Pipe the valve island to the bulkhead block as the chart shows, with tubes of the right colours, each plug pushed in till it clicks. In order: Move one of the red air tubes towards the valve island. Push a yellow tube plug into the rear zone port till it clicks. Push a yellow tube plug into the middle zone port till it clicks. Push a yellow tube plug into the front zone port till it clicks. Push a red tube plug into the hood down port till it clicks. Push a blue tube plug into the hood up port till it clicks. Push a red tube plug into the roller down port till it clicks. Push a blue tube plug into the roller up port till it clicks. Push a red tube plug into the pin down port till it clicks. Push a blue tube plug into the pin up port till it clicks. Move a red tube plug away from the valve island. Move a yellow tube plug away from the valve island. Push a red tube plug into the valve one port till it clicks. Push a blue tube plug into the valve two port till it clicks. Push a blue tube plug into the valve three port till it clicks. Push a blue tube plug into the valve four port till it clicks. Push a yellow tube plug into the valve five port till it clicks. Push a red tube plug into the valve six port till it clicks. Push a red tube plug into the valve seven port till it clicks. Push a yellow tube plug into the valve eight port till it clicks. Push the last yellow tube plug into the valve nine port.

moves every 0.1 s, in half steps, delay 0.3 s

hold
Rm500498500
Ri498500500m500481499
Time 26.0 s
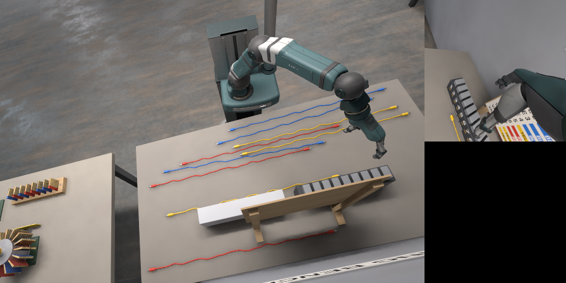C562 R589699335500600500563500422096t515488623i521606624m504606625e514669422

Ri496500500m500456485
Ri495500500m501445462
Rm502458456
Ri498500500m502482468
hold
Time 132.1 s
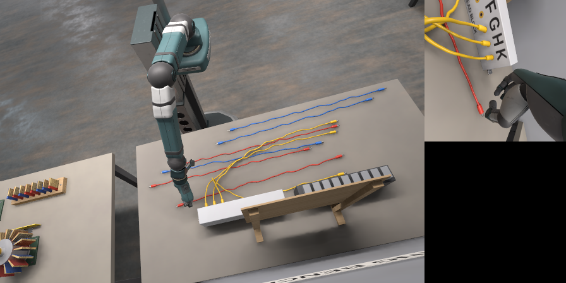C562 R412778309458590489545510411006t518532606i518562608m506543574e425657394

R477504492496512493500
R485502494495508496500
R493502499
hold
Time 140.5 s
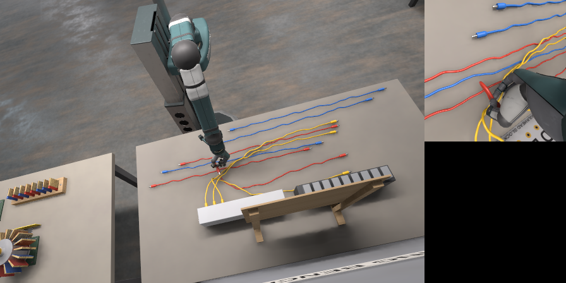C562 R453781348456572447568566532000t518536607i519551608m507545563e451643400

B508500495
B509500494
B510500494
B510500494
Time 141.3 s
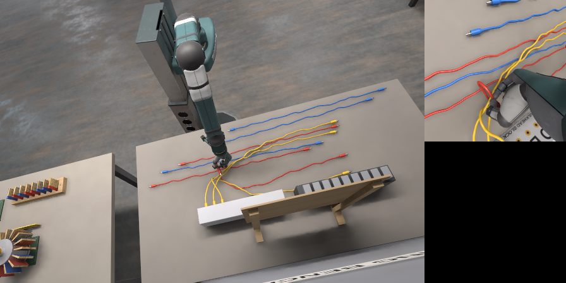C562 R455781347454572449569566530000t518536607i519551608m507545563e454643399

B509500493
B508500493
B507500494
B506500495
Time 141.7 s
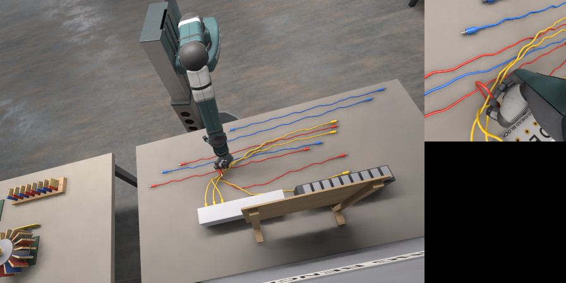C562 R457781346452572450570566528000t518536607i519551608m507545563e457643398

B504500495
B503500496
hold
hold
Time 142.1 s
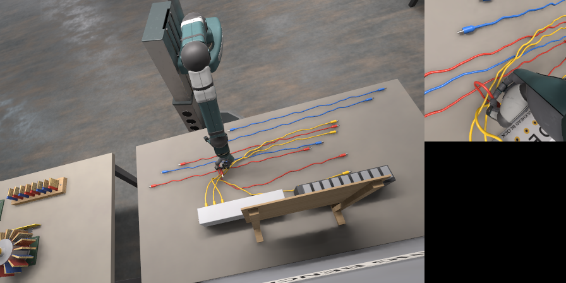C562 R458781345452572450570566527000t518536607i519551608m507545563e459643397

B501500498
B503500496
B505500496
B506500496
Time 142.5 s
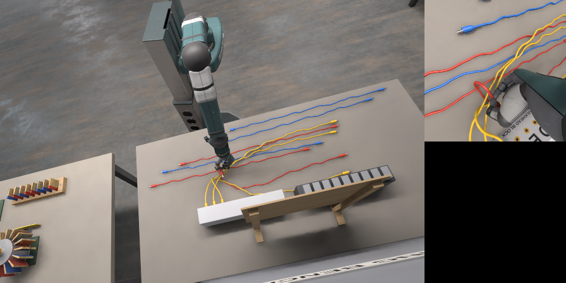C562 R458781345451572451570566527000t518536607i519551608m507545563e459643397

B507500495
B508500494
B509500494
B509500494
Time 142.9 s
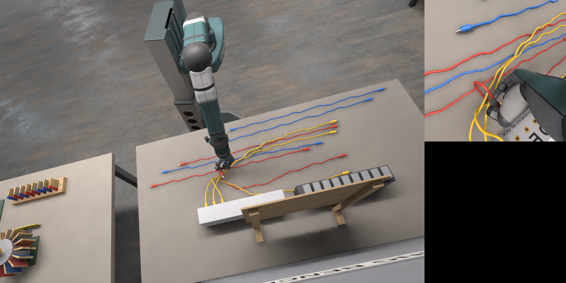C562 R458781344451572451571566526000t518536607i519551608m507545563e460643396

B510500493
B510500492
B510500492
B510500492
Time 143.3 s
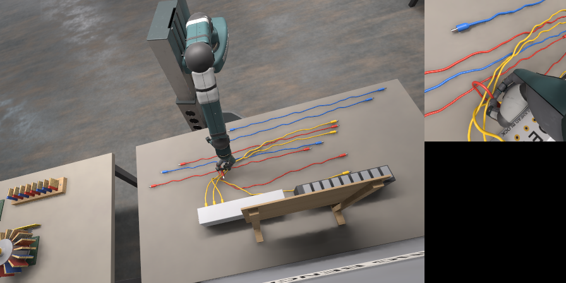C562 R459781343450572452571566524000t518536607i519551608m507545563e462643395

B510500492
B510500493
B509500493
B507500494
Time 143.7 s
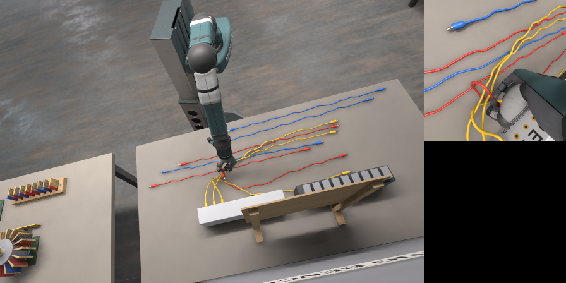C562 R460781342449572454572566523000t518536607i519551608m507545563e465643394

B506500495
B505500496
B503500496
hold
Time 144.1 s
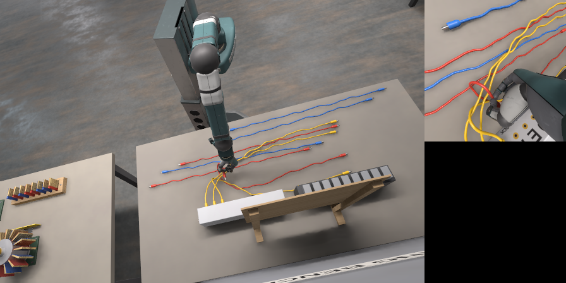C562 R461781342448572455572566521000t518536607i519551608m507545563e467643393

B501500498
B503500497
B505500495
B508500494
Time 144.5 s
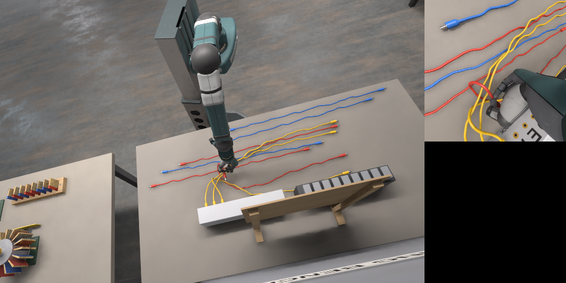C562 R461781341447572455572566521000t518536607i519551608m507545563e467643393

B509500494
B508500494
B507500495
hold
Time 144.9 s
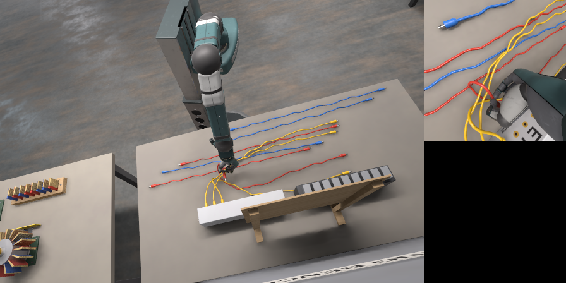C562 R462781341447572456573566520000t518536607i519551608m507545563e468643392

hold
hold
R500502488
R504504475
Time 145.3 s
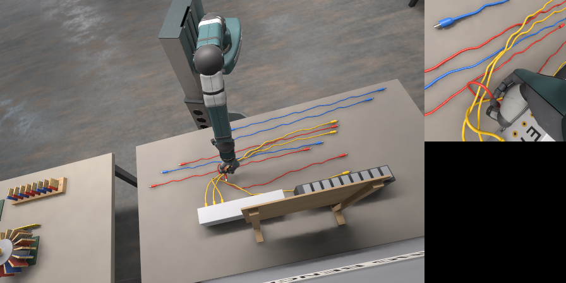C562 R463781340446572456573566519000t518536607i519551608m507545563e470643391

R507510459500502500500
R508514448
R509514445t501511494i502490494
R510514447t501513493i503489492
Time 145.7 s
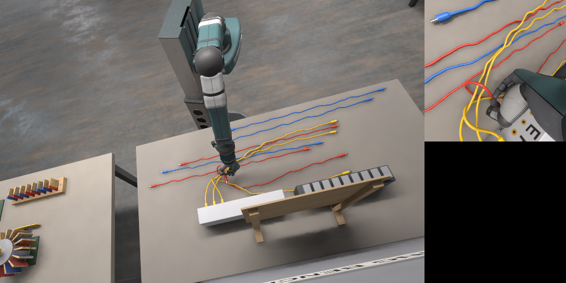C562 R463781336446572456573566519000t518536607i519551608m507545563e470644391

R511512453500498500500t501514492i503487491
R508506461t501516491i503486490
R507502471t502518490i504484489
R503502480t502519488i504483487
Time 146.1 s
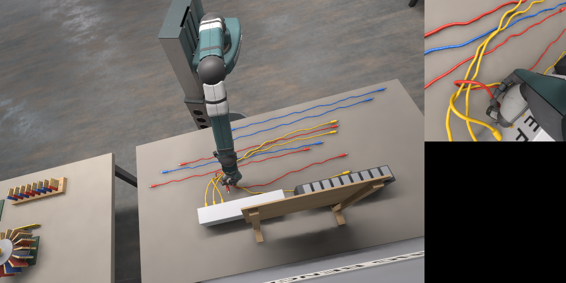C562 R465785325446572457573565519000t518536607i519551608m507545563e471652388

R501502490
Rt501515491i503486490
Rt501511494i502490493m500501499
Rt501509495i502491495
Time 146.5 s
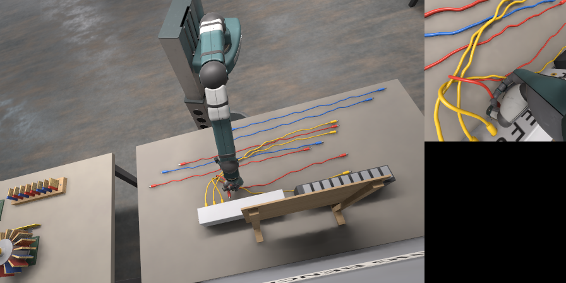C562 R466785319446573457573565519000t518536607i519551608m507545563e472657387

hold
Ri502491494
Rm500499501
R502500499
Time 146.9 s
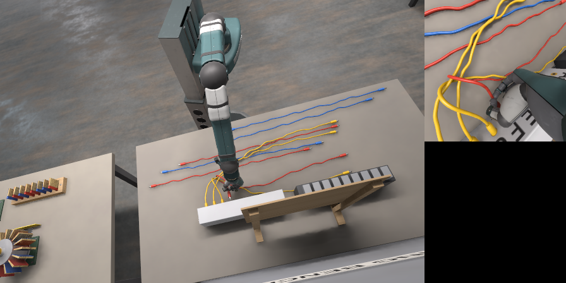C562 R466785319446572457573565519000t518536607i519551608m507546562e472658387

R503500496503500501500
R503500494507502501500
R501498490509502500500
R501498490509502500500
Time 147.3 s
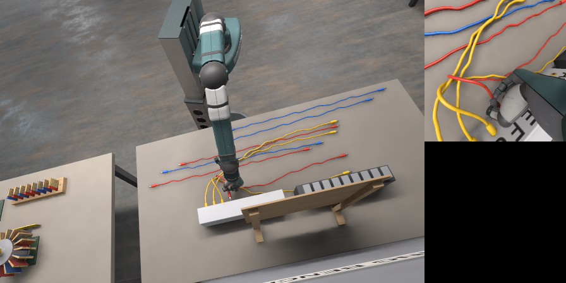C562 R466785319446573457573565519000t518536607i519551608m507545562e472658387

R502500492507502501500
R504500495507500501500
R504498495504500500500
R503500494
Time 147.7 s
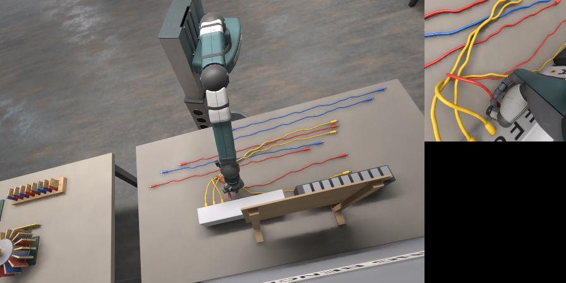C562 R467785317446575462573564522000t518536607i519551608m507545563e472660386

R501500493502500499500
R501500490
R501500490
R502500492
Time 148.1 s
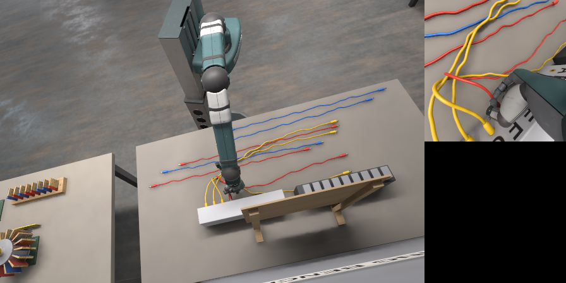C562 R467785316446576465573563524000t518536607i519551608m507545563e472663386

R502498492t500512494i502490493
R502498492t501514493i503488492
Rt501515491i503487490
Rt501517490i503485489
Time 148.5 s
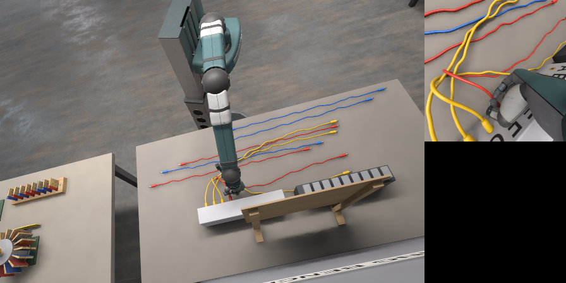C562 R467785315446576465573563525000t518536607i519551608m507545563e472664385

Rt502518489i504484488
Rt502519488i504483487
R502500492t502520487i504482486
R503498489t502521487
R505498484
R506496481
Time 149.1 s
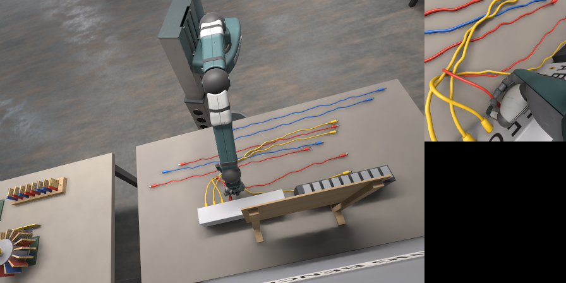C562 R467785314446576465573563525000t518536607i519551608m507545563e472665385

R504498482
R504496477
R504496475
R504498475
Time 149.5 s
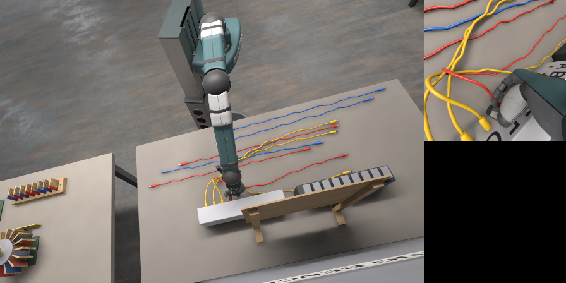C562 R468785313446576465573563525000t518536607i519551608m507545563e473667385

R504498477
hold
R503498485
R501498493
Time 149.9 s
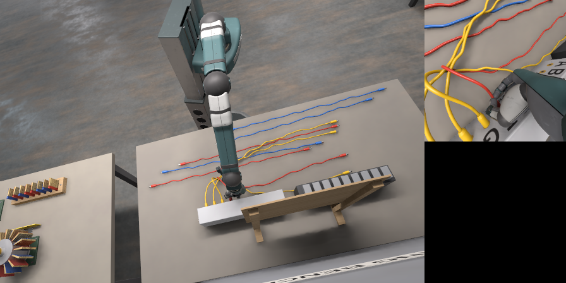C562 R468785311446577466573563525000t519536606i519551608m507545563e473669385

R501500502
R499500510
R499500510
R499500507
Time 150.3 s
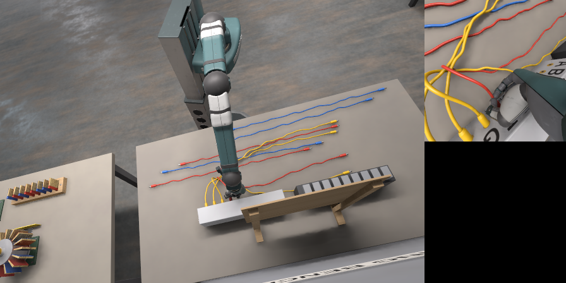C562 R468785311446576465573563524000t518536606i519551607m507545563e473668385

Rt502519488i504483487
Rt502521487i504482486
hold
Rt502518488i504485488m500500501
Rt500509494i501495495m500500502
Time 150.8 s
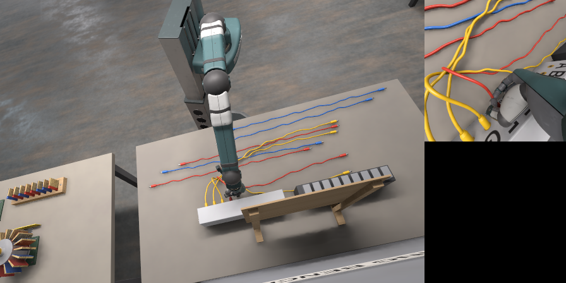C562 R468785313446576465573563525000t518536607i519551608m507545563e473666385

Rt499499498i499507499m500499507
Rt500496500i499510500m499499510
Rt500495500i499511500
Rt500496500i499506501m500500505
Rm500500502
Rt500499500i500499500
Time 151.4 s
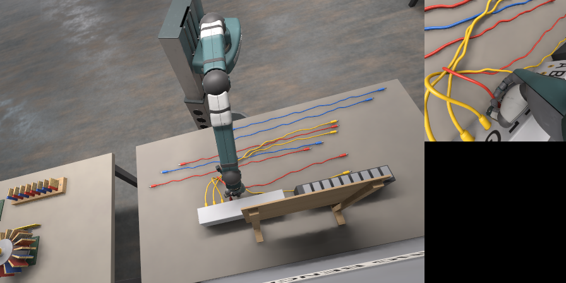C562 R468785313446576465573563525001t517535606i519557607m507543569e472666385

R502494504t500501500
R509482509
R514470522497504499500
R516458533495512498500
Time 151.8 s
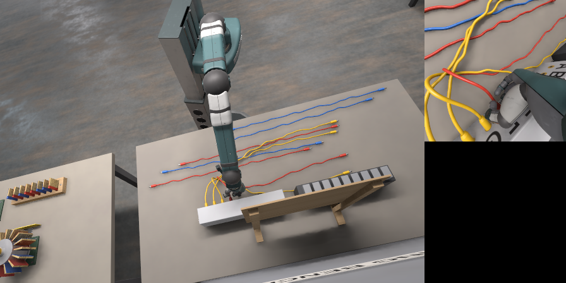C562 R468785313446576465573563525007t517531606i518563608m506543574e473666385

R510456543493520495500
R502462549490528494500
R494474551489534492500
R489484551488536491500
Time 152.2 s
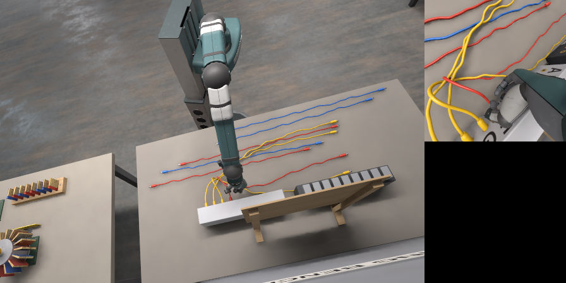C562 R470779317445576465575563520006t517532606i518562608m506543574e474657387

R488492552488536491500
R488498552490534490500
R486502553490534490500
R486502553490534490500
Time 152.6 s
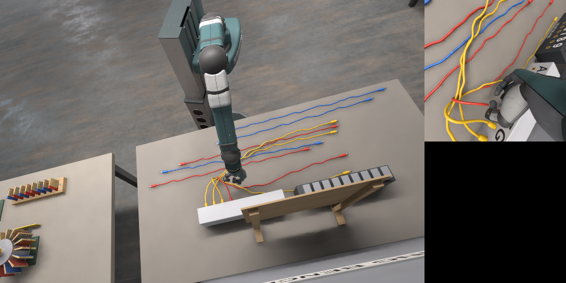C562 R470773328442576472580560496006t517532606i518562608m506543574e473643391

R487502555489534488500
R485506556489534488500
R484506554489534488500
R485506556489534488500
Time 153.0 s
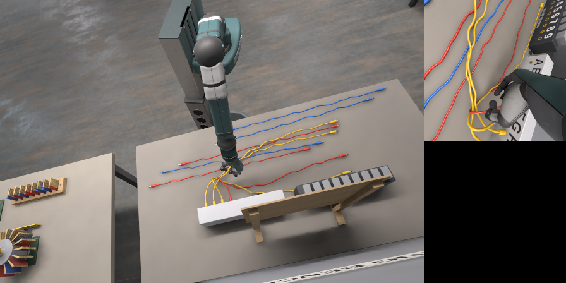C562 R467773340442579480580552471006t517532606i518562608m506543574e471636394

R487506555489532488500
R486508553488532486500
R484508554490534485500
R484510554490534485500
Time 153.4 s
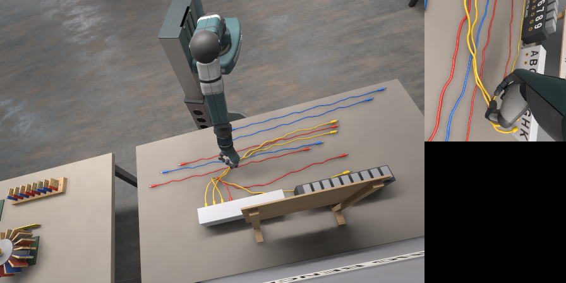C562 R464774352445583488574541447006t517532606i518562608m506543574e469633396

R484510554490532485500
R485510556488532486500
R486508553487532484500
R486510553487532484500
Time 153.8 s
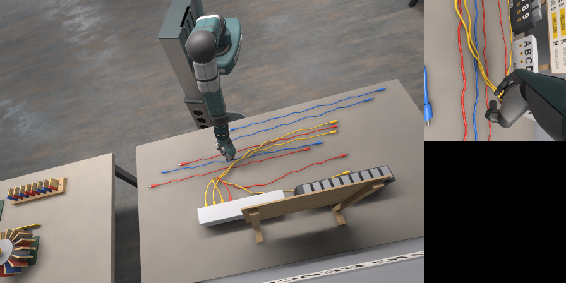C562 R461776364452588493562528427006t517532606i518562608m506543574e466633396

R484510554489532483500
R484510554490530485500
R486508549490528485500
R489508538492522489500
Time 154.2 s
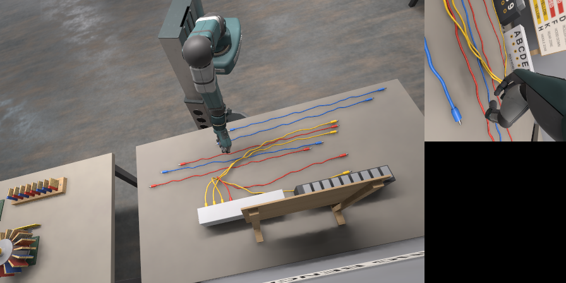C562 R459778376462592495545514412006t517532606i518562608m506543574e462637394

R492506527493516492500
R494504519494512494500
R495502512
hold
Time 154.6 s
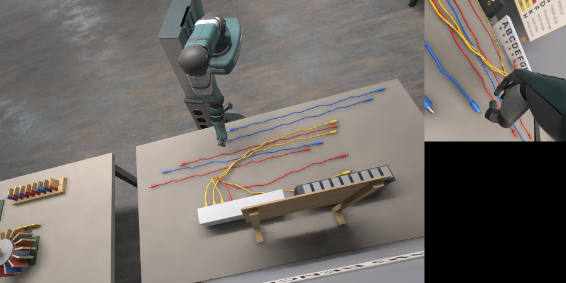C562 R457780386471596495527503404006t517532606i518562608m506543574e458643392

hold
R502504499
R510518501499500498500
R515534503501498497500
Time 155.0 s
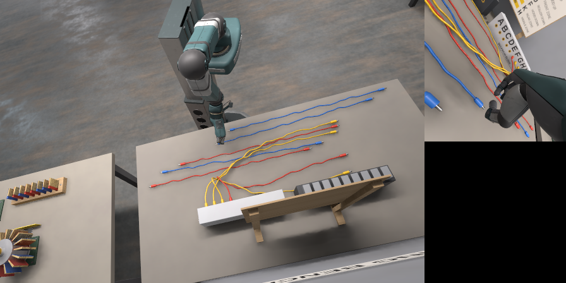C562 R456781389473596494521500402006t517532606i518562608m506543574e457645391

R518544504501498497500
R517546502501498497500
R511542503
R505534502
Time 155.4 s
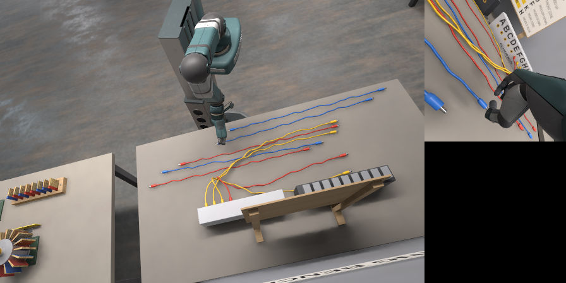C562 R458785389474596494522500402006t517532606i518562608m506543574e458650389

R503526501
R500520500
R500514500
R501510502
